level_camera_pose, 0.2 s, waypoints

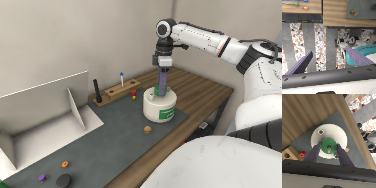R 92 348 540, 0 100 0, 1 0 -100, 57. L -337 135 -254, 0 100 0, 62 0 78, 128. Base. Head -51 35. Camera 506, 0 57 82, 100 0 0
R523587385500600500501500400057 L416534186500600500562500578128 B500500500 E500500

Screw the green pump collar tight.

R523587385500600500464500407047 L416534187
